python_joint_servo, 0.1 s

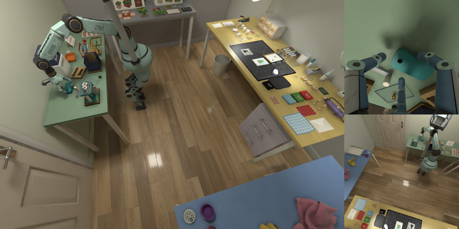R joints -36 48 64 -4 60 123, 492 382 866, -3 3 -100, 8 -100 -4, 78, tips 0 -47 147, 41 23 147, -40 23 147. Torso joints 237. Base. Camera -240 1318 1760, -10 -50 -86, -98 18 1
arm.servo_j([-0.625, 0.845, 1.116, -0.063, 1.049, 2.139])
arm.gripper.move(0.078)
arm.move_thumb(0.000, -0.047, 0.147)
arm.move_index(0.041, 0.023, 0.147)
arm.move_middle(-0.040, 0.023, 0.147)
torso.move(0.237)
base.move(0.000, 0.000, 0.000)

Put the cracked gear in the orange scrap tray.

arm.servo_j([-0.628, 0.840, 1.120, -0.063, 1.050, 2.120])
arm.gripper.move(0.072)
arm.move_thumb(0.000, -0.041, 0.147)
arm.move_index(0.036, 0.020, 0.147)
arm.move_middle(-0.035, 0.020, 0.147)
